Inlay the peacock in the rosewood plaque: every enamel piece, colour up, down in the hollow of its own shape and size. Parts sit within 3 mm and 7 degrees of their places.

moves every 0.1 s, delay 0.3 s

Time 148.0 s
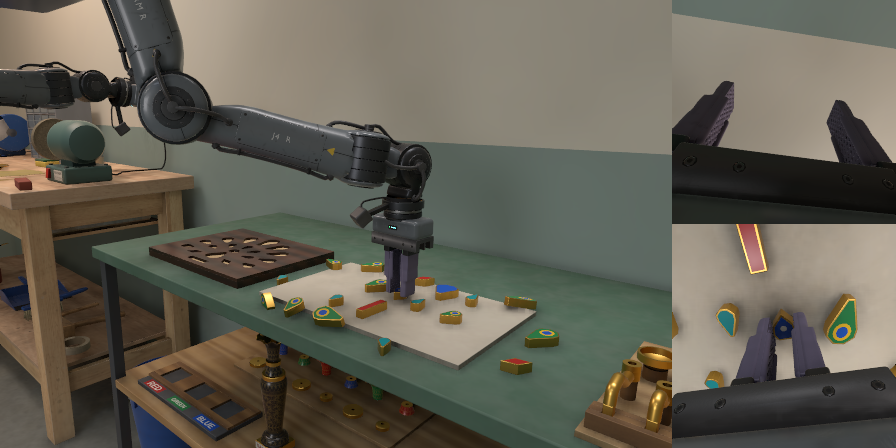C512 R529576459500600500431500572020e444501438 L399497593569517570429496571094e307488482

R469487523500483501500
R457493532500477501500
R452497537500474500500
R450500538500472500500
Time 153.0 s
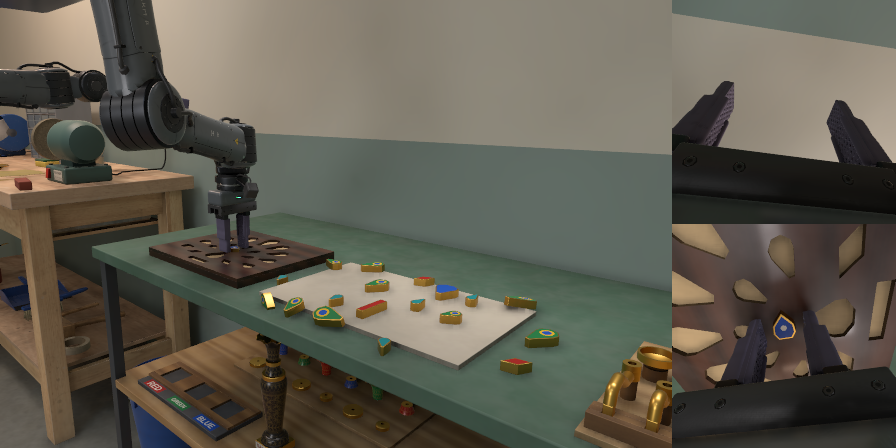C512 R446575525500600501433501426038e432503440 L399497593569517570429496571094e307488482

R529489490499524500500
R542492487499534500500
R550496485500540500500
R553499483500543500500
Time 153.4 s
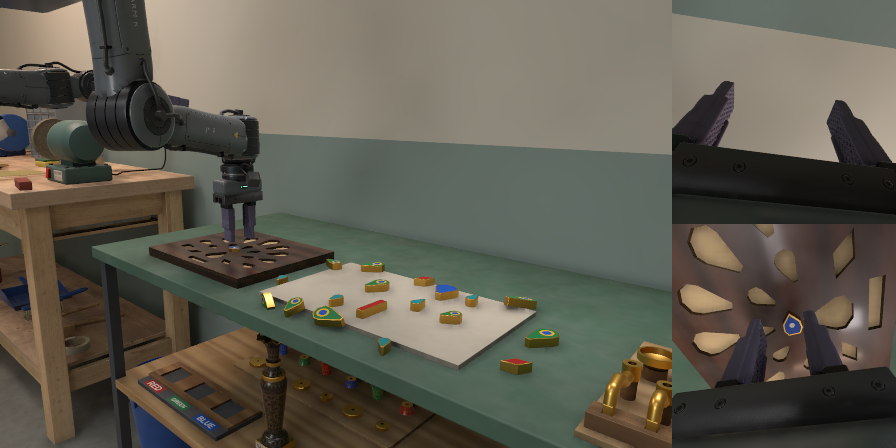C512 R451569523500600501422500437038e427503440 L399497593569517570429496571094e307488482

R554501482500544500500
R554500483500545499500
R554499484500544499500
R555500484500544500500
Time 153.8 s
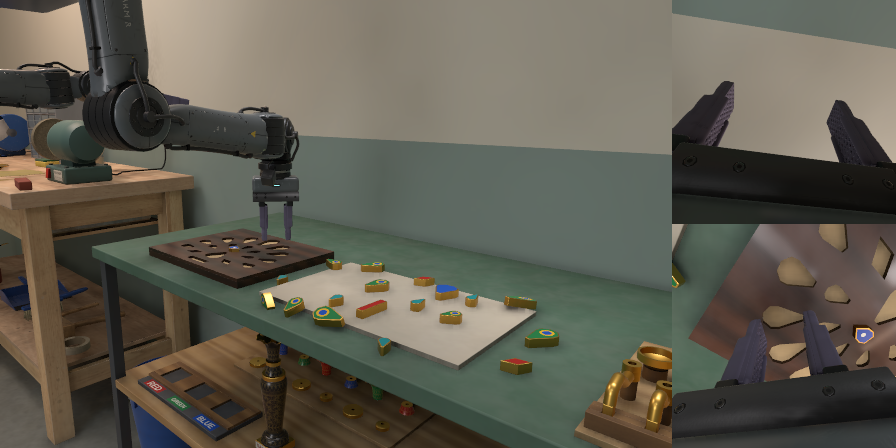C512 R476568515499600500400499503038e426503442 L399497593569517570429496571094e307488482

R555501484500544500500
R553502484499543499500
R550504484499540499500
R544505486500535499500
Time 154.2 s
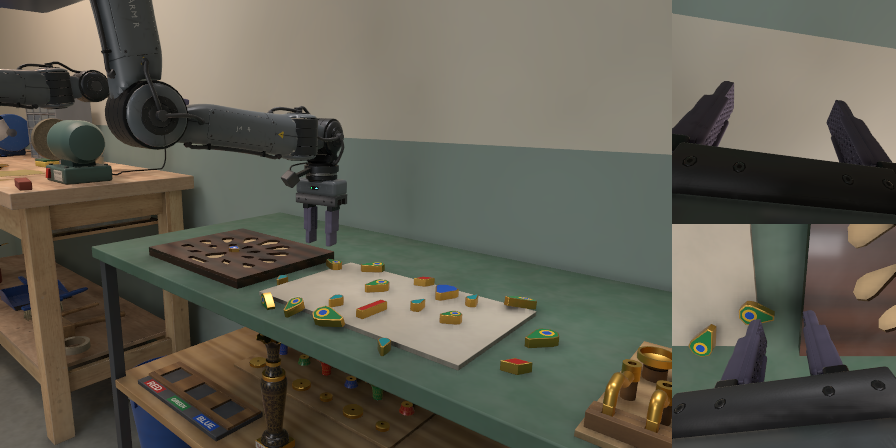C512 R497568508499600501420499560038e431503446 L399497593569517570429496571094e307488482

R533505490500527499500
R522504494500518500500
R512503496500510500500
R506502498500505499500
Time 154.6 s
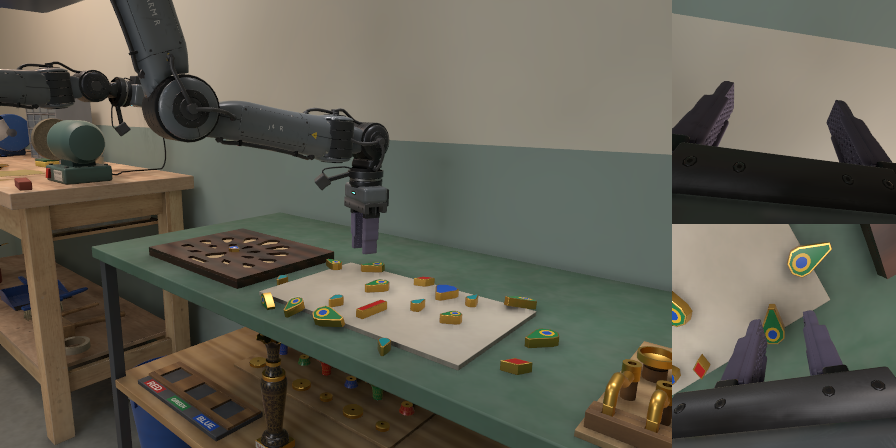C512 R518570501500600500466499594038e442500451 L399497593569517570429496571094e307488482

hold
hold
hold
R500504500499499500500
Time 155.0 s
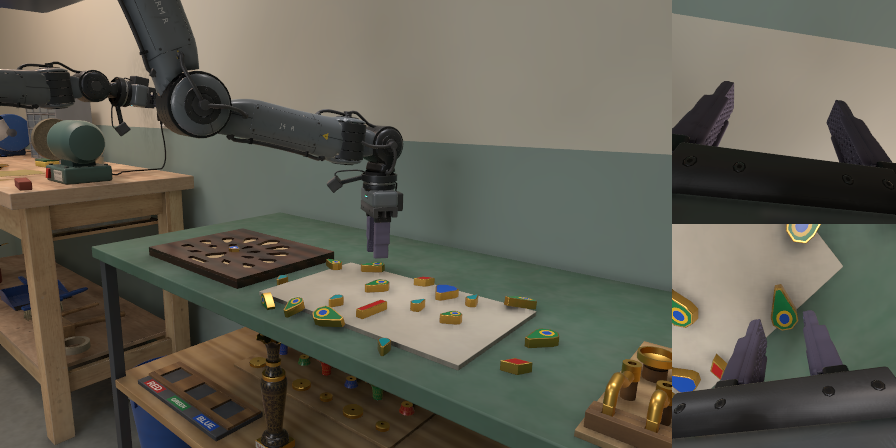C512 R522571499500600501480499598038e446499454 L399497593569517570429496571094e307488482

R499508500499498500500
R499511500
R499512500
R500510500
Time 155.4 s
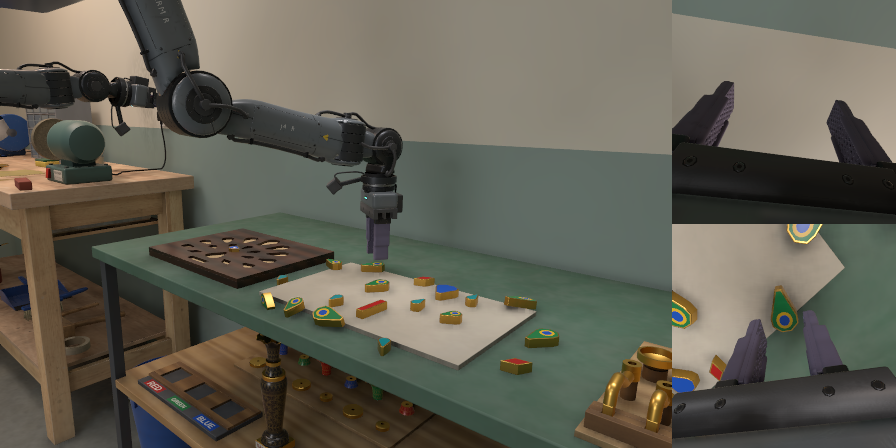C512 R522572499500600500479500598038e446499454 L399497593569517570429496571094e307488482

R500506500
hold
R500501501
hold
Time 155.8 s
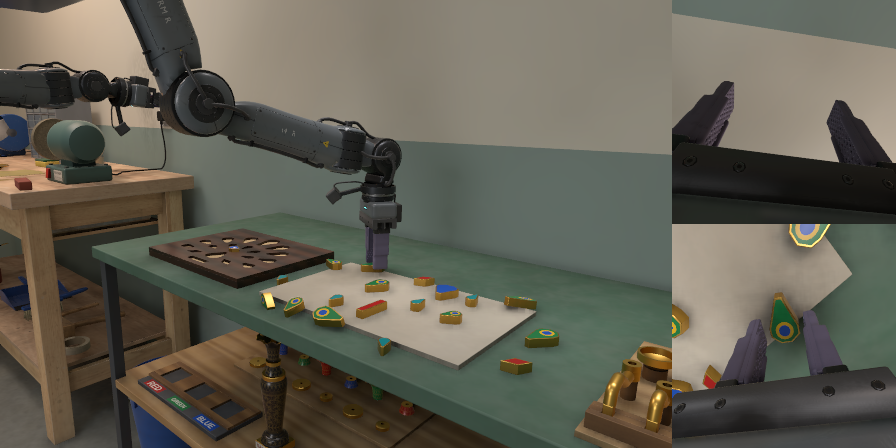C512 R522577499500600500478500598038e447498454 L399497593569517570429496571094e307488482

hold
R500499500500500500461
hold
hold
